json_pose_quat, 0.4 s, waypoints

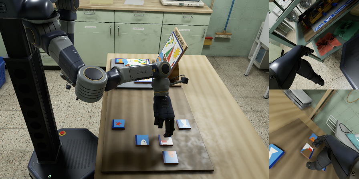R 548 -374 895, 0 0 -100, 13 -99 0, 63, tips 15 8 124, 24 86 125, 6 86 125, -10 40 66, -22 39 60. L 105 289 506, 0 0 -100, -100 0 0, 96, tips 15 12 123, 21 -106 124, 4 -106 125, -13 -107 122, -28 -104 102. Base. Camera 363 -1002 1541, 7 81 -59, 100 -5 5
{"right": {"position": [0.548, -0.374, 0.895], "rotation": [0.000, -0.998, -0.067, 0.002], "gripper": 0.063, "thumb": [0.015, 0.008, 0.124], "index": [0.024, 0.086, 0.125], "middle": [0.006, 0.086, 0.125], "ring": [-0.010, 0.040, 0.066], "little": [-0.022, 0.039, 0.060]}, "left": {"position": [0.105, 0.289, 0.506], "rotation": [0.001, 0.707, -0.707, -0.001], "gripper": 0.096, "thumb": [0.015, 0.012, 0.123], "index": [0.021, -0.106, 0.124], "middle": [0.004, -0.106, 0.125], "ring": [-0.013, -0.107, 0.122], "little": [-0.028, -0.104, 0.102]}, "base": [0.000, 0.000, 0.000]}

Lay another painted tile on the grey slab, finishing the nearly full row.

{"right": {"position": [0.554, -0.395, 0.880], "rotation": [-0.002, -1.000, 0.003, -0.001], "gripper": 0.064, "ring": [-0.010, 0.040, 0.065], "little": [-0.021, 0.039, 0.059]}, "left": {"position": [0.104, 0.289, 0.506], "rotation": [0.001, 0.707, -0.707, 0.000]}}
